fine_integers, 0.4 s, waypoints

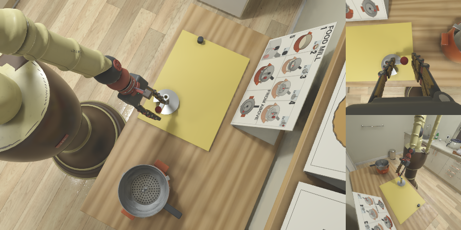R 413 307 1013, 50 13 -86, 20 -98 -3, 52. Camera 597 149 1988, -12 17 -98, 80 60 0
41257,30723,101296,-29341,-2851,-8059,5177

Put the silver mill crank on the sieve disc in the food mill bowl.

41223,30683,100930,-29308,-2852,-8088,5177
